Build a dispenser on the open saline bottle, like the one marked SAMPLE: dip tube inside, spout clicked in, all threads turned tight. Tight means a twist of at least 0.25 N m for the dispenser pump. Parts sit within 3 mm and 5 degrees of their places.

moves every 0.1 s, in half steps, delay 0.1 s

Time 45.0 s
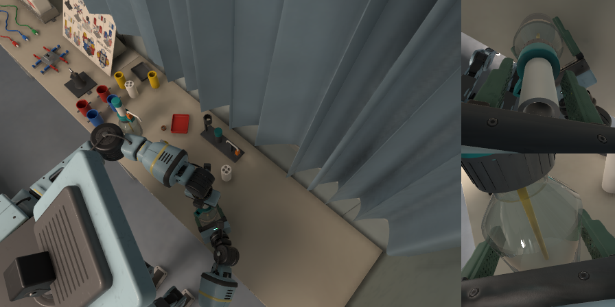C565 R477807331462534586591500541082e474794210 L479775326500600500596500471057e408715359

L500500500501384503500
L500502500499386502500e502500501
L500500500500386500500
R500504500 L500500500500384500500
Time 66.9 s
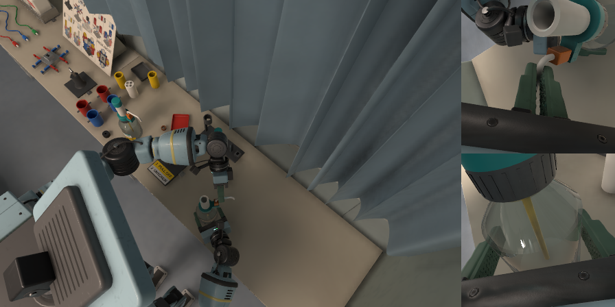C565 R477807331462534586591500541082e474794210 L494767327504578438490562578006e415726352

hold
L502500501
hold
hold
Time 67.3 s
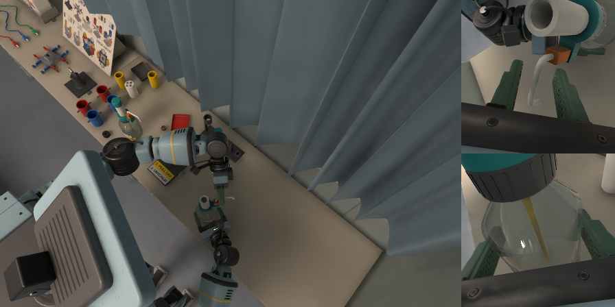C565 R477807331462534586591500541082e474794210 L494768327504579438489562578036e415726352

hold
L496502500511500501500
L491504500535500502500
L486502502555500503500
L484504501561500504500
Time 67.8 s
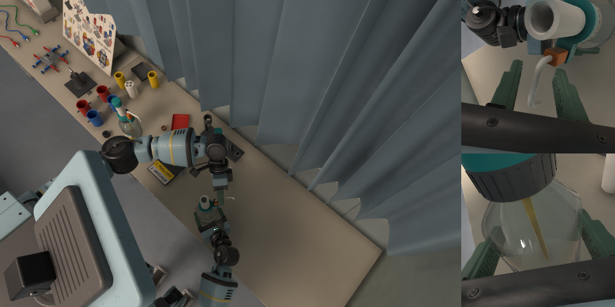C565 R477807331462534586591500541082e474794210 L493768327503585448489552585036e414724353

L486512502559500503500
L487522504556500504500
L489530503542500501500
L495538502521500502500
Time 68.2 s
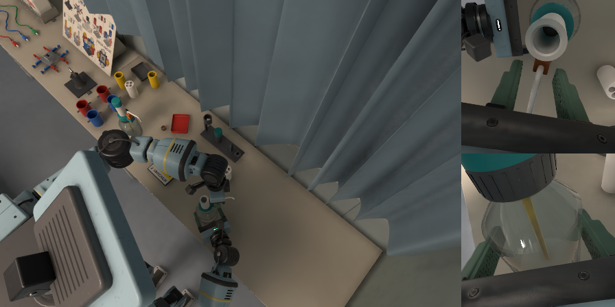C565 R477807331462534586591500541082e474794210 L490771327500600490488510599036e415715353

L497534501506500501464
hold
L500504500
hold
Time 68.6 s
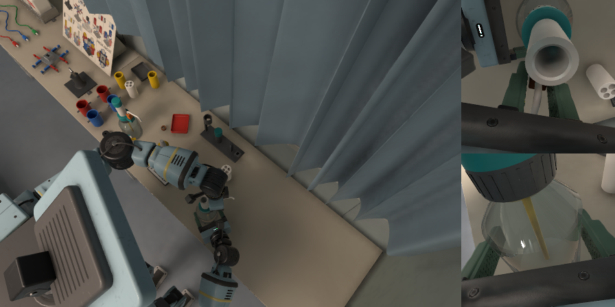C565 R477807331462534586591500541082e474794210 L489777327500600500487500599018e416717352

hold
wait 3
L500504500500500500500e501494498
L500508500
L500512500500500500500
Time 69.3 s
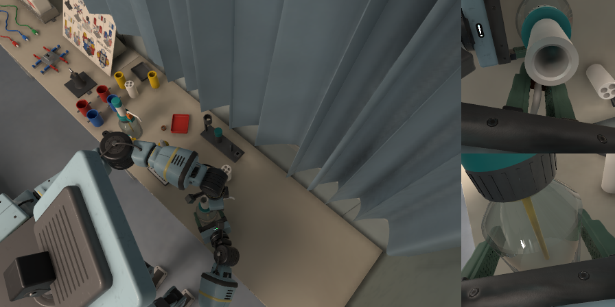C565 R477807331462534586591500541082e474794210 L489777327500600500487500599017e416716352

L500518500
L500522500
L500528500
L500530500
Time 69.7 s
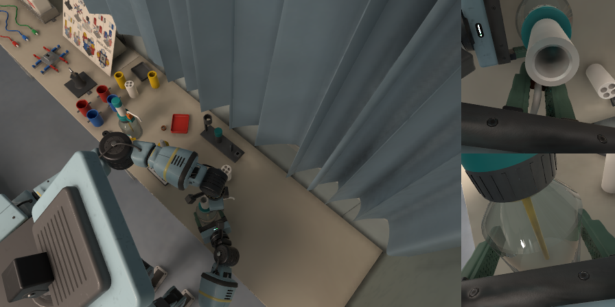C565 R477807331462534586591500541082e475794210 L489777327500600500487500599017e416716352

L500534500
L500536500
hold
hold
L499524502
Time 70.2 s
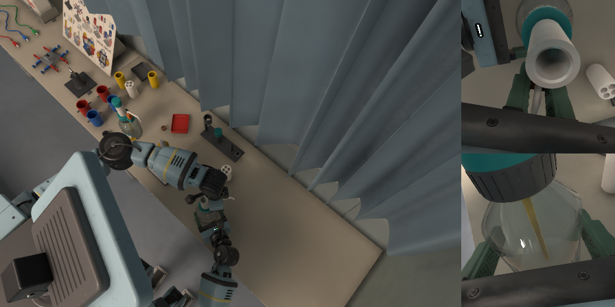C565 R477807331462534586591500541082e475794210 L489777327500600500487500599017e416716352

L499514502
L500506500
L500500500
L500498500
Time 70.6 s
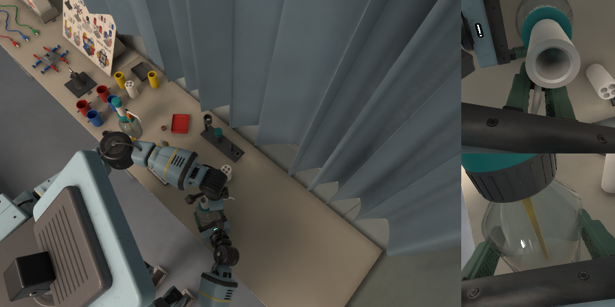C565 R477807331462534586591500541082e474794210 L489777327500600500487500599017e416716352

L500496500
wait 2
L500496500
R498506499499500502528 L500496500499500502521
hold
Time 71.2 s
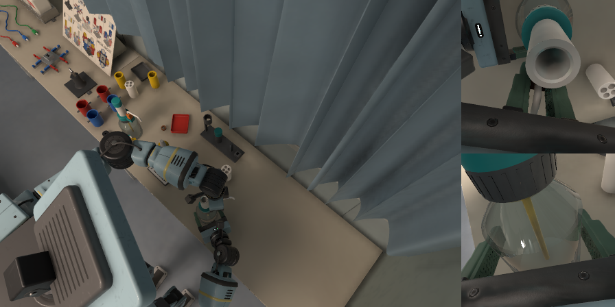C565 R477807331462534586591500541082e474794210 L489777328500600500487500599017e415716352

hold
hold
R502500496 L498500499
R508492480 L500480500
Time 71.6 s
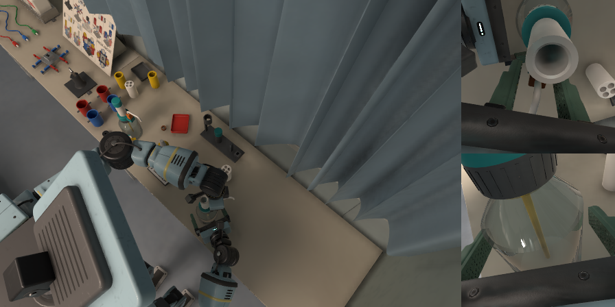C565 R477808331462534586591501541110e474794210 L489776328500600500487500599038e416716352

R516486459 L500452500500502500520
R524478440e508490450 L498424499
R528474427498498499500e511486438 L498404499502506501500
R537478415495498497500 L494402504508518506500
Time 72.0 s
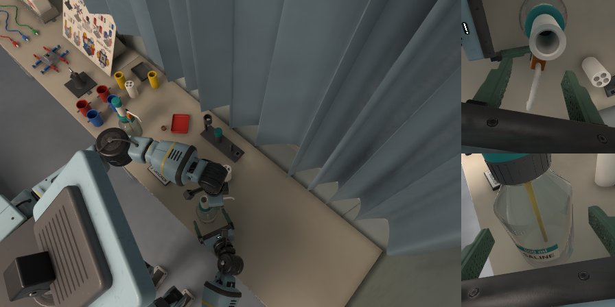C565 R482804321462534586591501541110e476793203 L489764327500600500489500599058e415711352

R543486407491496495500 L488414514513532514500e507440481
R546500414484492492500 L484444535520548517500e506450483
R544512431478490491500 L482478561526562520500e500470491
R532512456481492493500 L485516587529570522500e496492503
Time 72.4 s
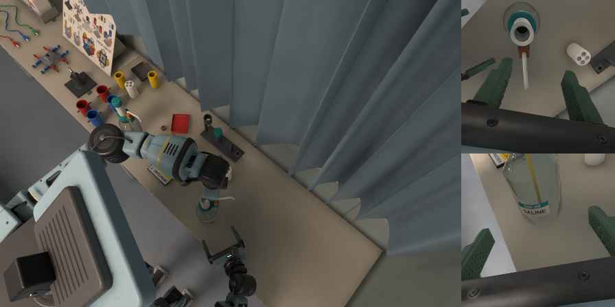C565 R492802302460544581590500544110e483787188 L486748333492599514518488598058e417699349

R518504473489496495500 L488540606531572523500e489504512
R506502488 L493558615532570521500
L497560615532566521500
L498566614532562521500
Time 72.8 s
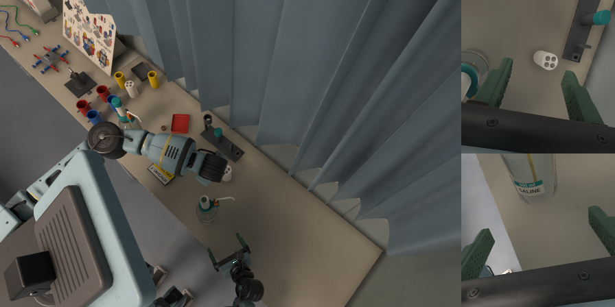C565 R495803297460551576588500547110e488783184 L483757356490591541567475570058e414699352

L501566613535560520500
L503566612537560519500e484522519
L506566611539560520500e485522517
L508560607543558522500e488526514
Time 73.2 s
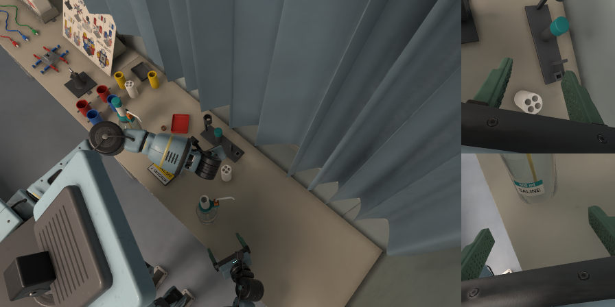C565 R495803297460551576588500547110e488783184 L483770380500575566593476527058e411704356

L508556598545556521500e488532514
L509540579550554517500e479542519
L508526558549552514500e469552525
L507512535545544509500e464550526
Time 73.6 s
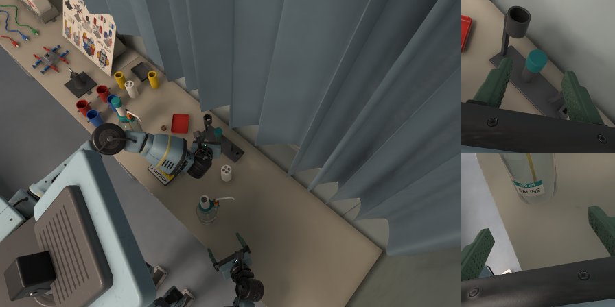C565 R495803297460551576588500547110e488783184 L485780400521550584598490481058e408711359

L504500518536532505500e468540524
L502496505520518501500e479522514
L500498500507506499500
L503498499
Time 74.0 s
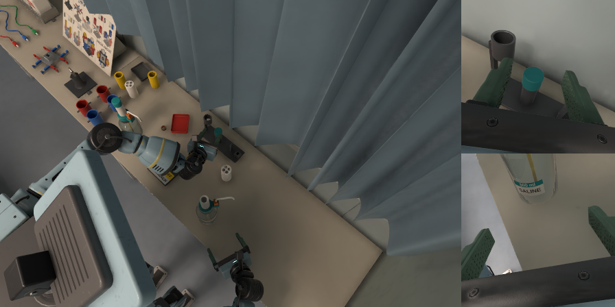C565 R495803297460551576588500547110e488783184 L485780403536533587592501461058e401719364

hold
L500502500
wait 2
L497500501
hold
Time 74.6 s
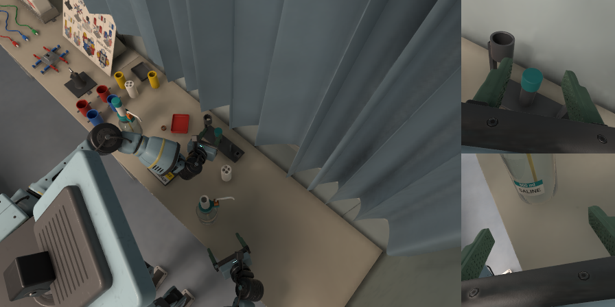C565 R495803297460551576588500547110e488783184 L485780403536533587592500461058e401719364

hold
hold
L504524500
L505548503500498500500e509546487
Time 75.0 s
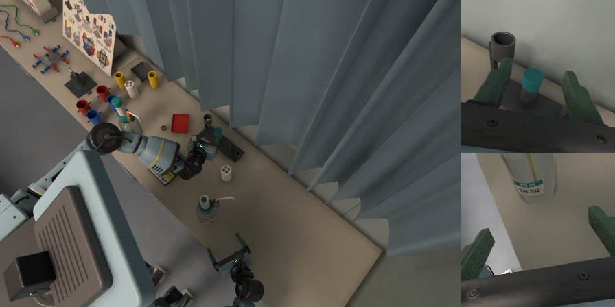C565 R495803297460551576588500547110e488783184 L485781404536533587592500461058e401719364

L508560511500496500500e508564484
L511556522500496500500
L515550532
L518536543
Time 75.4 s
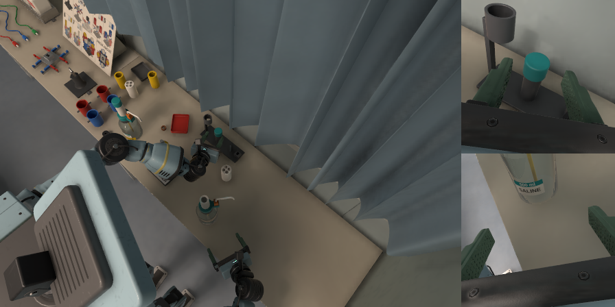C565 R495803297460551576588500547110e488783184 L487793407534533588593500464058e403731360

L519528546
L518522540
L510512525
hold
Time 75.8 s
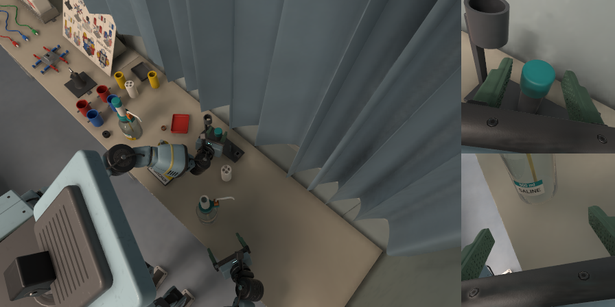C565 R495803297460551576588500547110e488783184 L491799416534533588593500464058e408739354

L500500500500498500500
L500498500500498500460
L500500500500500500460
L500500500500500500460
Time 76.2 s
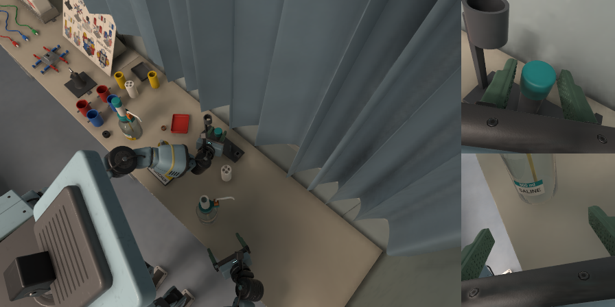C565 R495803297460551576588500547110e488783184 L491799416533533588594500465048e409740353

L500500500500500500465
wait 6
L503500499
hold
hold
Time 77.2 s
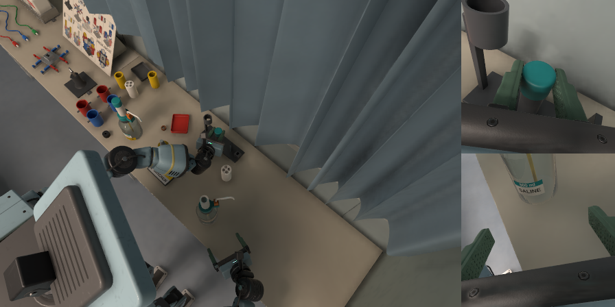C565 R495803297460551576588500547110e488783184 L491799416534533588593500464034e409740353

hold
L498478499
L500456500
L502438501
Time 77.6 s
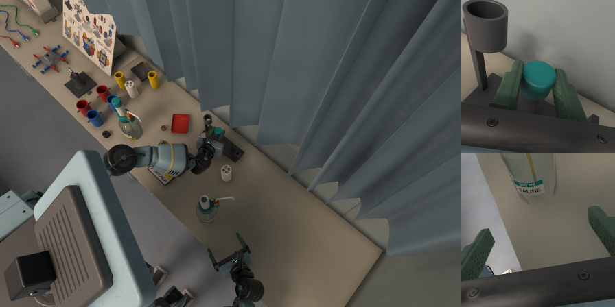C565 R495803297460551576588500547110e488783184 L491796416534533588593500464034e408738354

L501438498
L499436493498504499500e483444529
L498440481498512499500
L496448455498524499500
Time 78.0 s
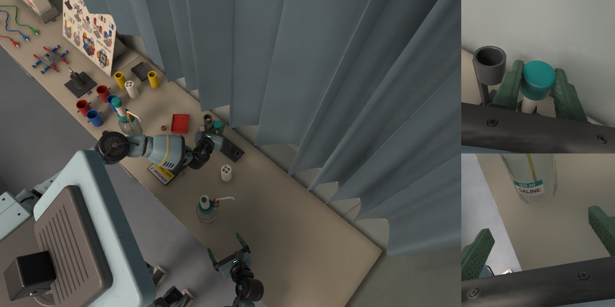C565 R495803297460551576588500547110e488783184 L491784416534533588593500463034e405728360

L489454434500536500500
L485452416500546500500
R500500500 L482446403500554500500
L480444395500558500500e420438533
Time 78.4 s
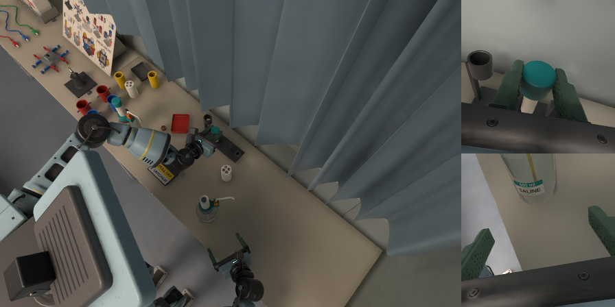C565 R495803297460550576588500547110e488783184 L490773402555533576581500441034e393715369

L477444392500560500500e421444527
L473444390498562499500e419452522
L470446388498564499500e420458515
L467444389501564498500
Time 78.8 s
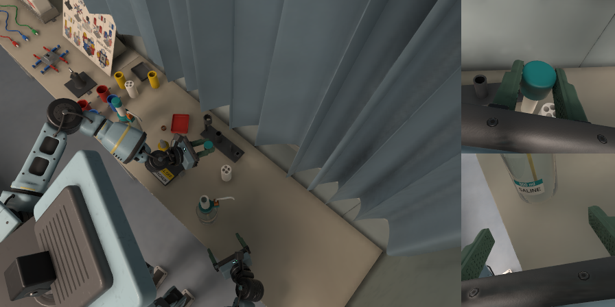C565 R495803297460551576588500547110e488783184 L484759376585533541543500410034e375703375

L465446388500564500500
L461448388500566500500
L458448389500566500500
L455452390500566500500
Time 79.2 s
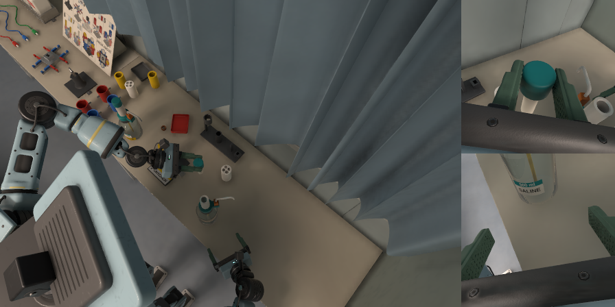C565 R495803297460551576588500547110e488783184 L476747351594533497497500400034e359696376

L453454390500566500500
L459462396498560499500
L472474400498552499500
L485488411500538500500
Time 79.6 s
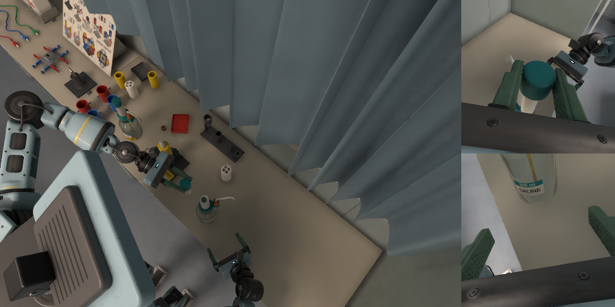C565 R495803297460551576588500547110e488783184 L467738328584533456454500411034e351696376

L496500428500520500500
L502506452500508500500
L501506480
hold
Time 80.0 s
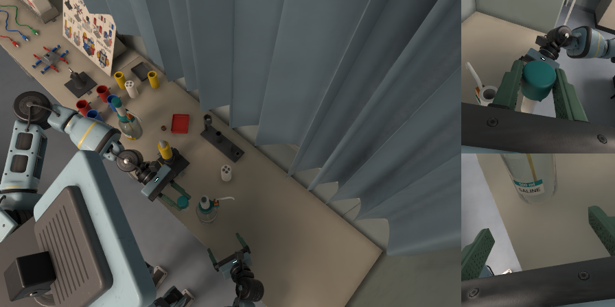C565 R495803297460551576588500547110e488783184 L467738315577533445442500419034e356697376

L499500502
hold
L512500506
L528500519500498500500
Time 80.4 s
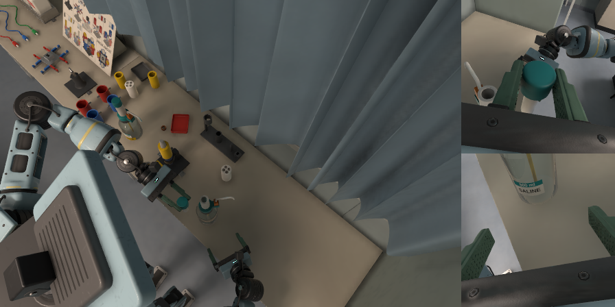C565 R495803297460551576588500547110e488783184 L467738315577533445442500419034e357697376

L542500528
L547500531500496500500
L547502531
L544502529500496500500
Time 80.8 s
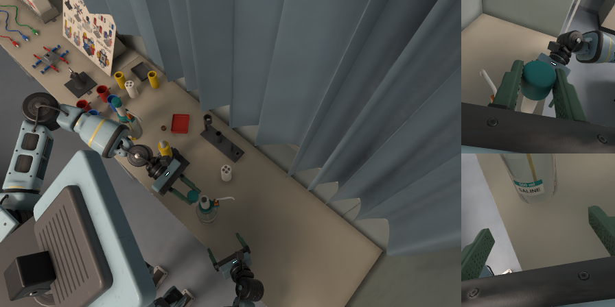C565 R495803297460551576588500547110e488783184 L476738321578533447443500418034e362699376

L534506522
L517514511
L504520505
L500520500
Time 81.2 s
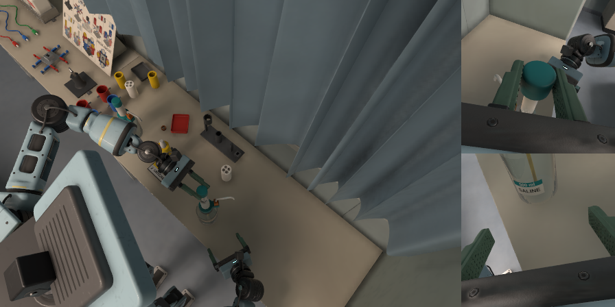C565 R495803297460551576588500547110e488783184 L481741325578533448444500417034e366702376

L500522500
L500526500
L500536500
L500546500
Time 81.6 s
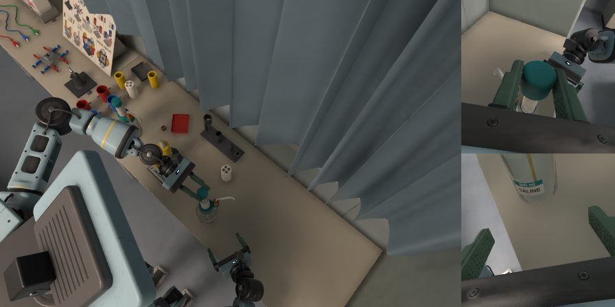C565 R495803297460551576588500547110e488783184 L481746325578533448444500417034e367706376

L500548500
L500542500
L500534500
L499528502
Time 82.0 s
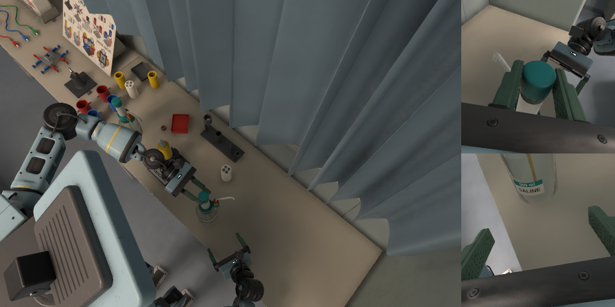C565 R495803297460551576588500547110e488783184 L481756325578533448444500417034e368714377

L499518502
hold
L500504500
hold
hold
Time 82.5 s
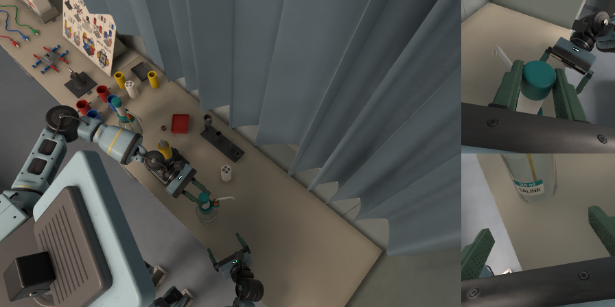C565 R495803297460551576588500547110e488783184 L482758325579533448444500417034e368717376

L499504502
L499504502502500501524
hold
L500504500499500502500
hold
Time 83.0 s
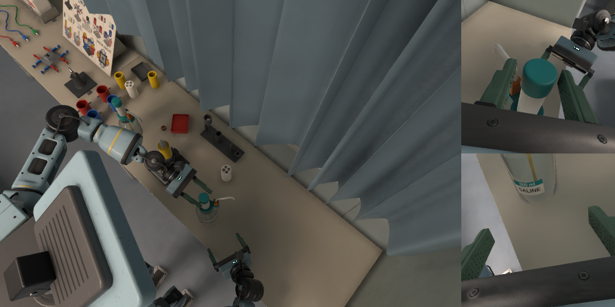C565 R495803297460551576588500547110e488783184 L481759325578534448444500417057e368717376

hold
hold
L490496506
L472488519
L450478535
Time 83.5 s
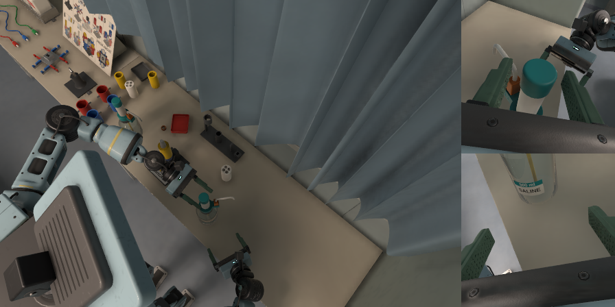C565 R495803297460551576588500547110e488783184 L481759325578534448444500417058e367717377

L432470546
L429474547
L439484541500500500500e429488498
L458494530
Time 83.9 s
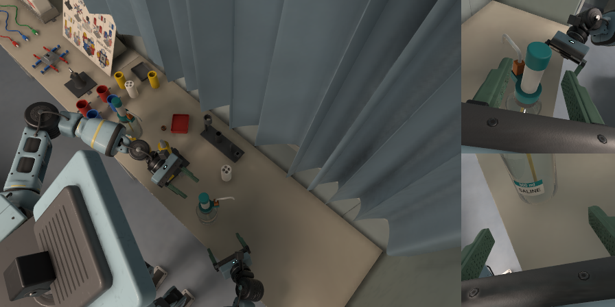C565 R495803297460551576588500547110e488783184 L468753334578534448445500417058e351714377

L477500519
L488504510
L495502504500498500500
hold
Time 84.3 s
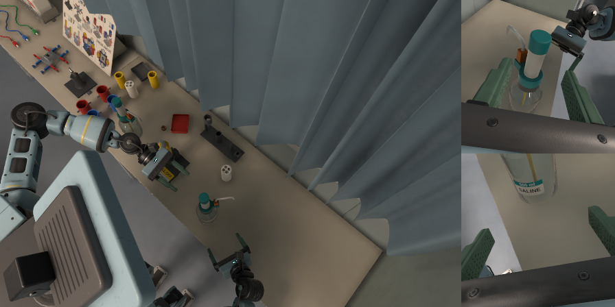C565 R495803297460551576588500547110e488783184 L461753338578534448445500417058e343713376

hold
hold
hold
hold
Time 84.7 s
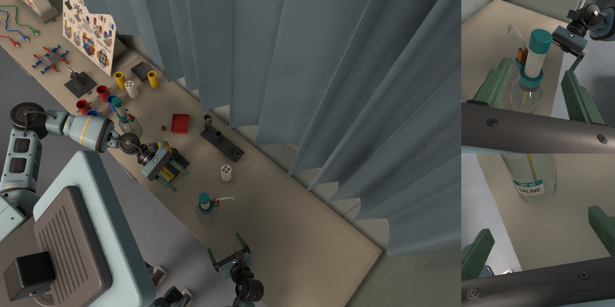C565 R495803297460551576588500547110e488783184 L461753339579534449446500416058e343713376

hold
hold
hold
hold
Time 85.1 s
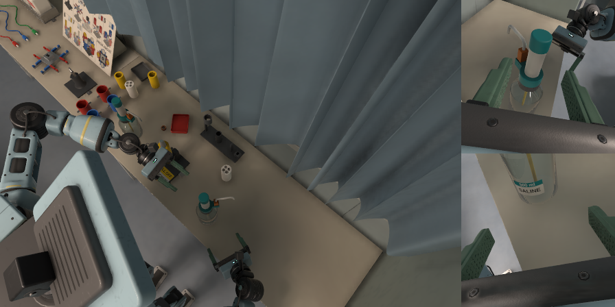C565 R495803297460551576588500547110e488783184 L461753339579534449446500416058e343713376

hold
hold
hold
hold
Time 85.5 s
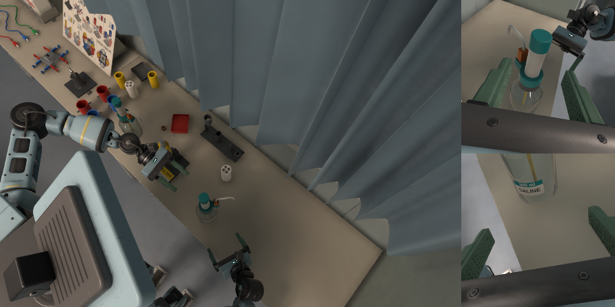C565 R495803297460551576588500547110e488783184 L461753339579534449446500416058e343713376

done
